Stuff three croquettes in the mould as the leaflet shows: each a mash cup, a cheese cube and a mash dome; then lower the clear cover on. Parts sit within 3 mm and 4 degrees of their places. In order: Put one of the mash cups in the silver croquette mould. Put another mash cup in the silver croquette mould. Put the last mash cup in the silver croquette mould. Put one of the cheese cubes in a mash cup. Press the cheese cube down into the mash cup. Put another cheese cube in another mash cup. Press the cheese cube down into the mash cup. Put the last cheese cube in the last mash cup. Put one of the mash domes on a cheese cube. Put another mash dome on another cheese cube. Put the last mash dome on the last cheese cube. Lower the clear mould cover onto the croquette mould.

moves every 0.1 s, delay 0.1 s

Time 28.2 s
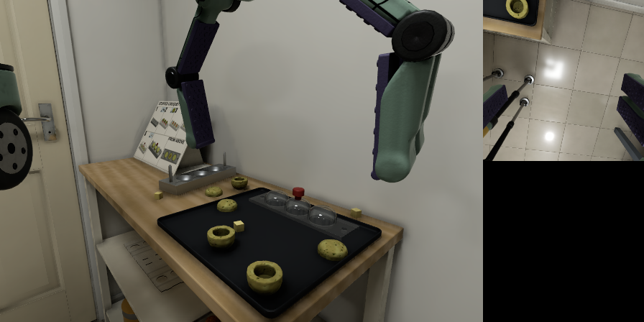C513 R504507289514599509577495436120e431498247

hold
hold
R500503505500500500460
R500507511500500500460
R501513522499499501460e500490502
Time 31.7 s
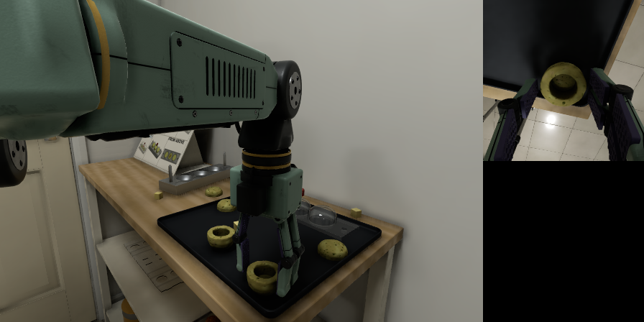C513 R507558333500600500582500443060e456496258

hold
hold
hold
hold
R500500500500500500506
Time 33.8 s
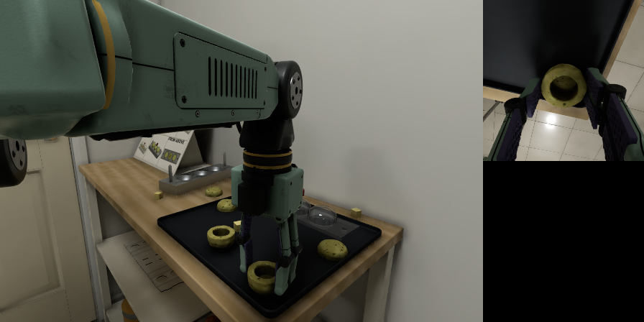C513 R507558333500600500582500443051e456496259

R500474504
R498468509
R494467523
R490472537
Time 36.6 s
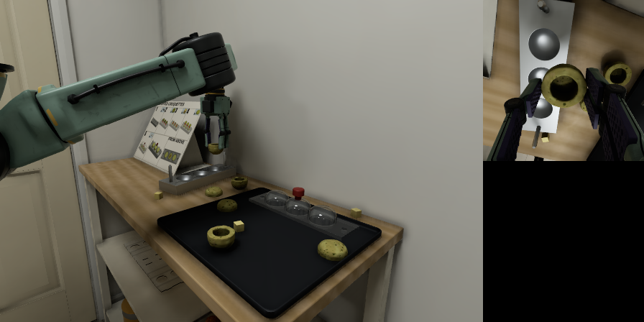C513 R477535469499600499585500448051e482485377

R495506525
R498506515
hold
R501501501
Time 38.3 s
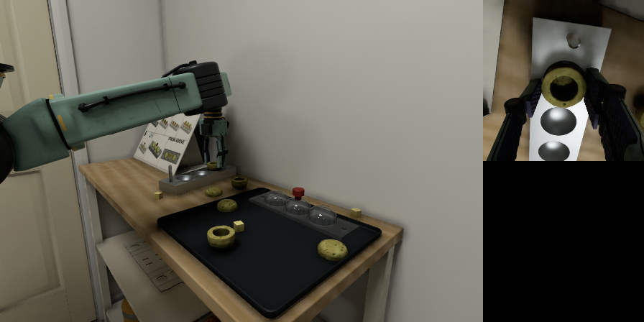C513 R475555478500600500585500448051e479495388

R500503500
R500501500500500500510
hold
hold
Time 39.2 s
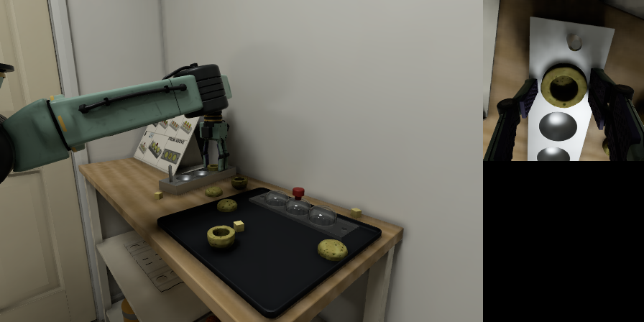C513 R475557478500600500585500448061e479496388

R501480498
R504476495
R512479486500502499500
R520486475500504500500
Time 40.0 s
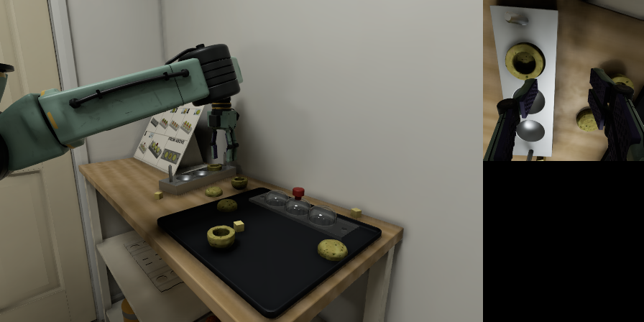C513 R485546464501600500581500442061e486489374

R527510467500506500500
R521510475499504500500
R514510483
R508509491
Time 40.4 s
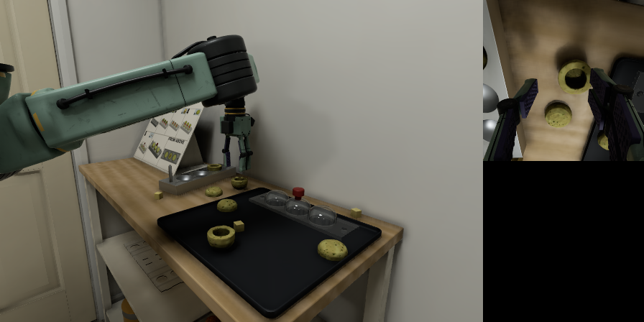C513 R496550450501600500576500435061e492490360

R502505497
hold
hold
hold
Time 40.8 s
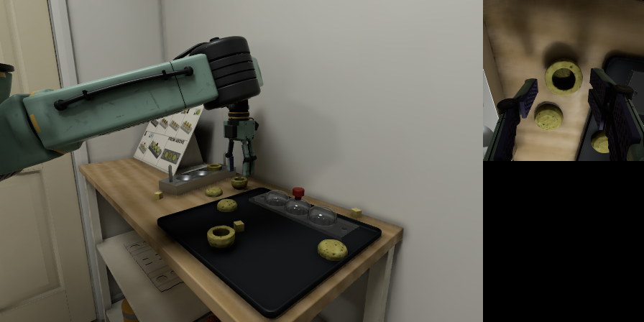C513 R497552448500600500576500435061e493491357

R500505499
R499510498500501500500
R499515498
R499516499
R500513500
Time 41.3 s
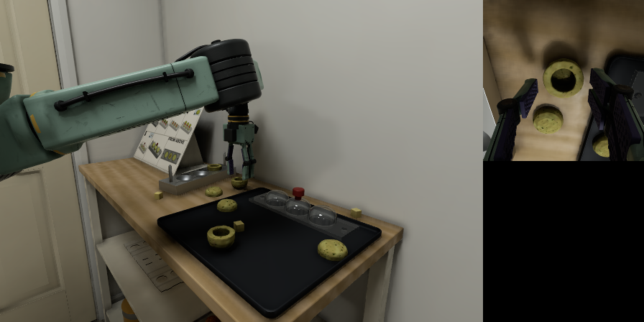C513 R497556447500600500575500434061e493492357

R500508500
R500504500
hold
hold
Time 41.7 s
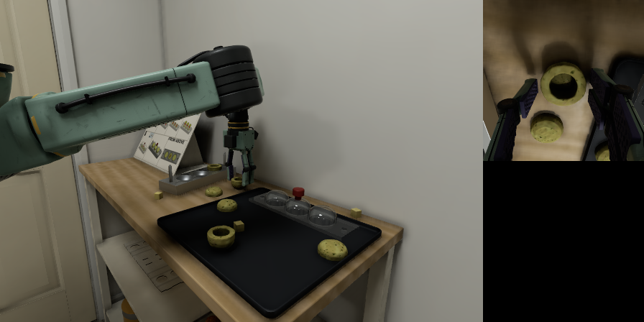C513 R497560447500600500575500434061e494494357

R500500500500500500489
hold
hold
hold
hold
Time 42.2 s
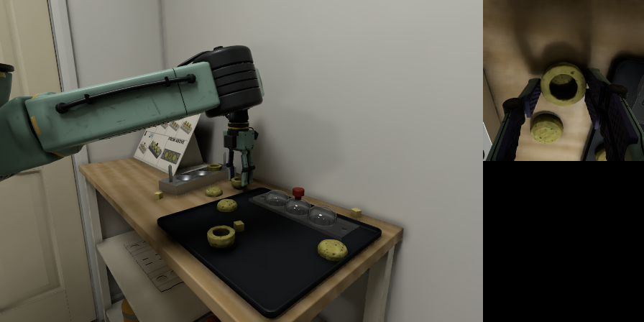C513 R497560447500600500575500434051e494494357

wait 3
R500494500
R500487500
R498475501500499500500
R495466502500498500500
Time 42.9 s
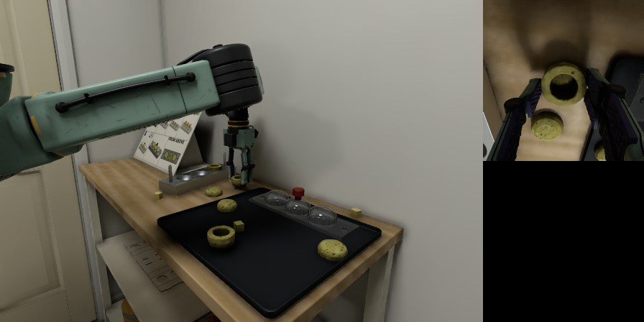C513 R497557447500600500575500434051e494493357

R485462507500497500500
R475464512500495500500
R463471518500493500500
R457480521500493500500
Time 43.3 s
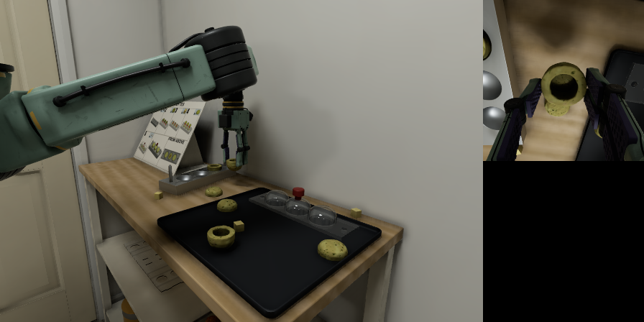C513 R492543450500600500578500437051e491486360

R453487522500493501500
R454492521500493501500
R460496519500495500500
R468499515500496500500
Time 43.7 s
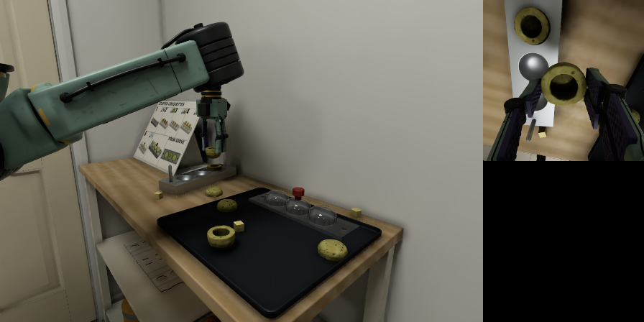C513 R474537459500600500584500445051e486483370

R480503510
R489506505
R496504502
R498501501
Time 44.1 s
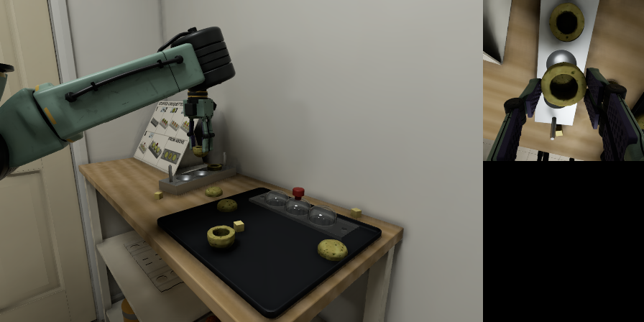C513 R465537464500600500586500448051e482483376

hold
hold
R501504500
R500510500
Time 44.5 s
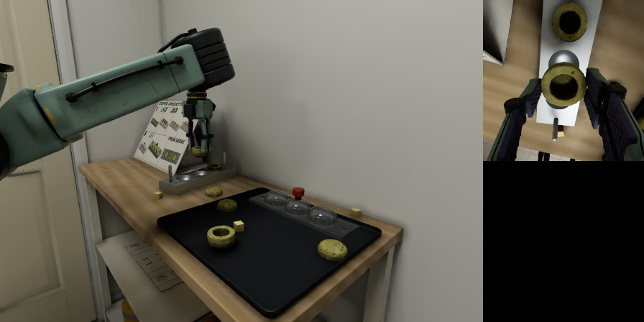C513 R464538464500600500586500448051e482483376

R500520500
R500526500
R500529500
R500528500
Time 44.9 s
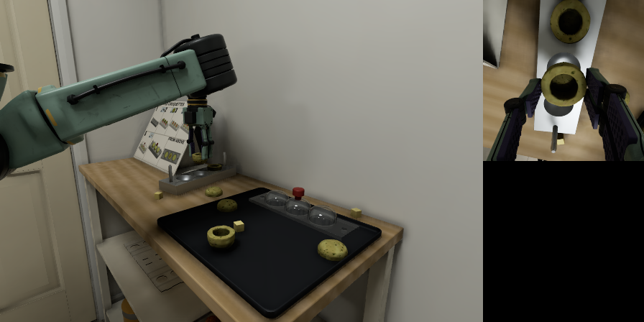C513 R464545464500600500586500448051e483486376

R500522500
R500518500
R500512500
R499507500
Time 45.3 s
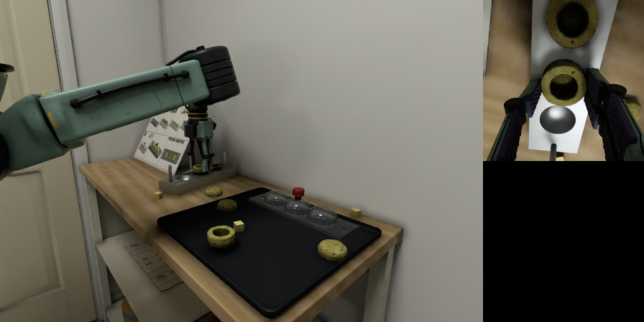C513 R464555464500600500586500448051e485491376

R500503500
R500501500500500500509
hold
hold
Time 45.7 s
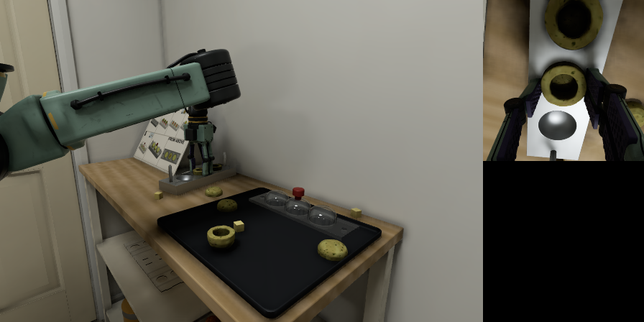C513 R464557464500600500586500448052e485492377

hold
hold
hold
R500493500
R500486499
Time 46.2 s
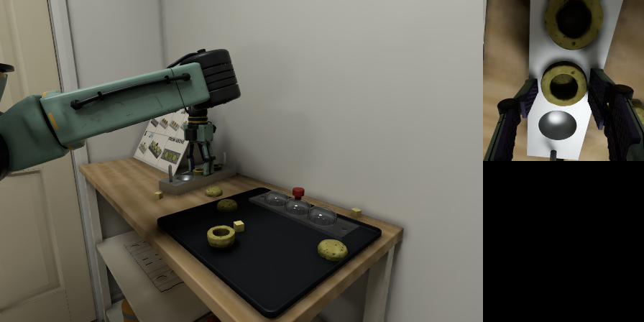C513 R464557464500600500586500448060e485492377

R501478495
R504475489
R508478474
R512485459e516490461
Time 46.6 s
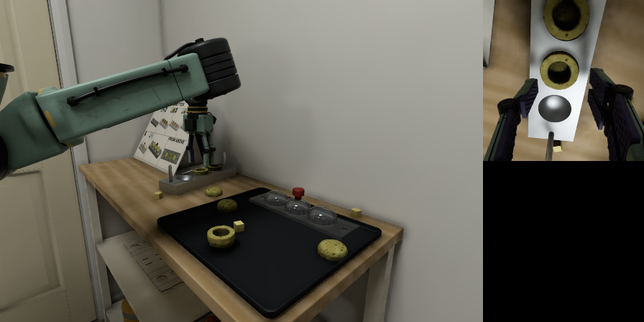C513 R465548461500600500586500448060e485488374

R516491449e520494451
R516496446
R516499445
R516501443499499500500
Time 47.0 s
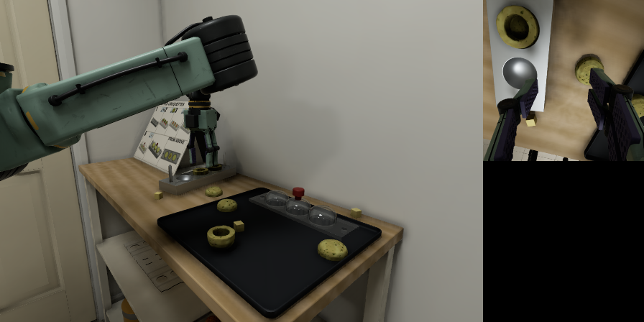C513 R470544441500600501586500448060e491484355

R517502443
R517503443
R517503443
R516503443
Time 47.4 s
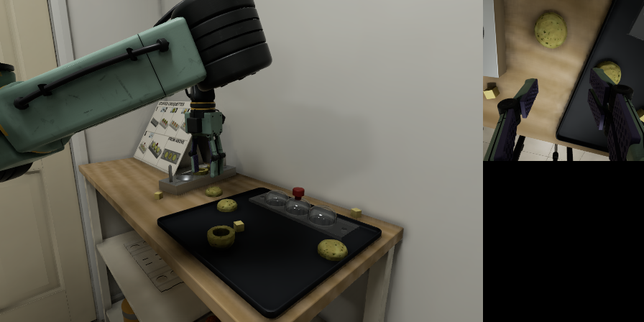C513 R476545417501600501586500449060e494483332

R516503444
R516503445
R517503444499499500500
R517504444e483514443
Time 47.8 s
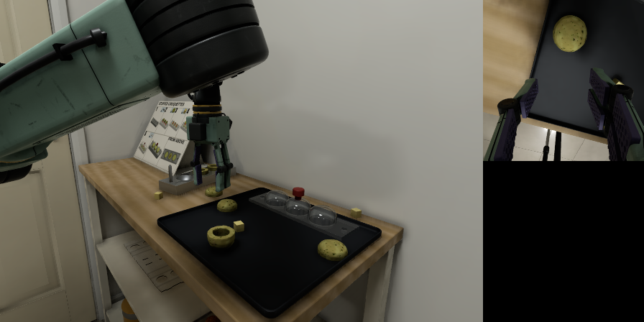C513 R481546394501600501586500449060e490485307

R517505445
R516506446
R514507453
R511508461
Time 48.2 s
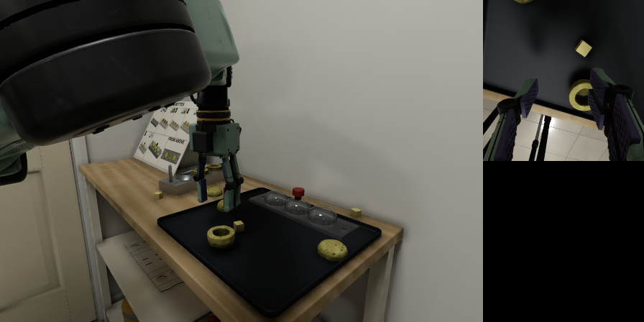C513 R487548372501600501587500450060e481491284

R507508475
R504507485
R502504494
R501502498
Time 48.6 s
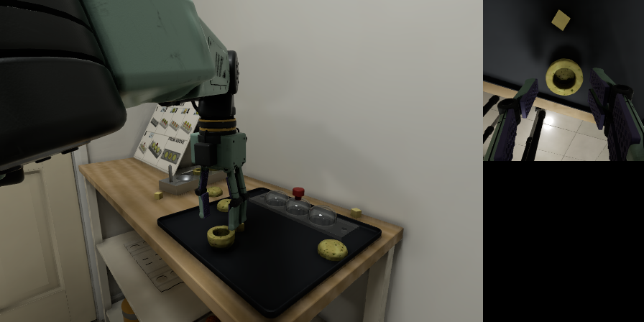C513 R489551362501600500587500450060e474495273

hold
hold
R500502500
R500506500
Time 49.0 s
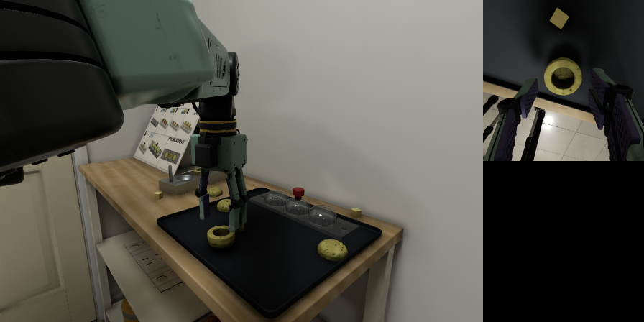C513 R489551362501600500587499450060e473495273

R499511499500499501500
R499513499
R499513499
R500511500
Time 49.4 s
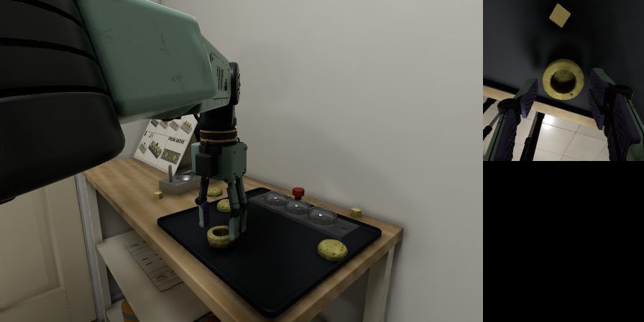C513 R489556361500600500587500451060e474497273

R500508500
R500504500
R500502500
hold
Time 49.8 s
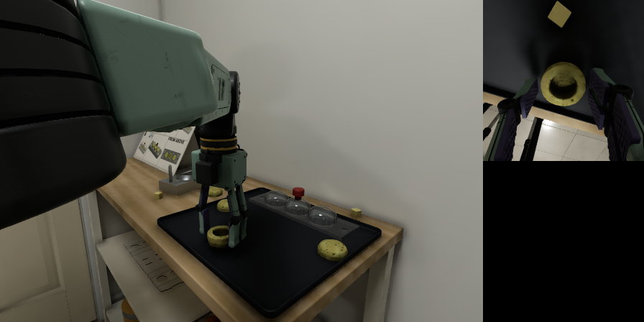C513 R489558362500600500587500451060e474498273

hold
R500500500500500500490
hold
hold
hold
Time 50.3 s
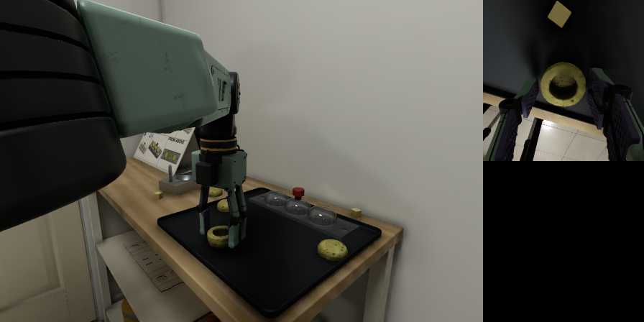C513 R489559362500600500587500451056e474499273

hold
hold
R500494500
R500487500
R499476502
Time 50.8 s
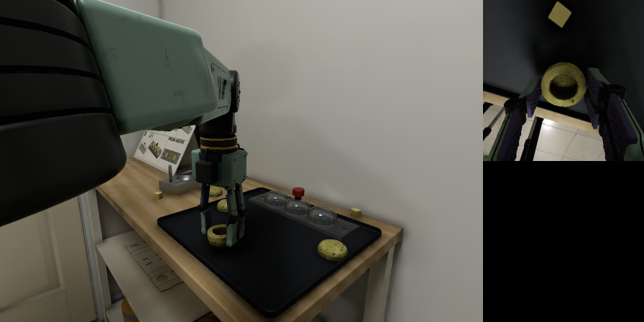C513 R489557362500600500587500451051e474498273

R496469507
R491468519
R486471532500499500500
R482477542500498500500
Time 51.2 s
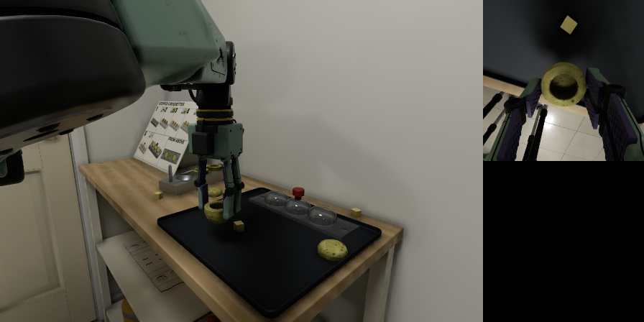C513 R487545366500600500587500451051e475492276

R480483547500498500500
R478489548500498500500
R478492549
R478494550501498500500e520499554
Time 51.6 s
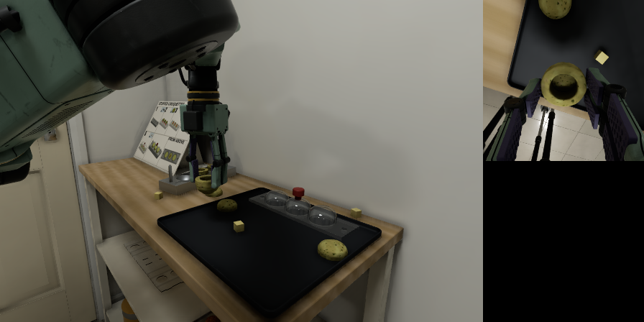C513 R479539386500600499588499453051e484483294

R479495549501498500500e520509556
R478497549501498501500e514505557
R477497550500498501500e507496557
R478497549500498500500e501492555
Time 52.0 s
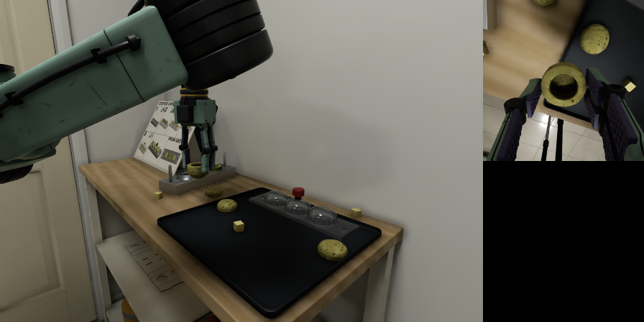C513 R471537407500600499590500456051e492483317

R478497549501498499500e499496554
R478498549501498500500e500510556
R478498550501498500500e497513556
R479500549501498500500
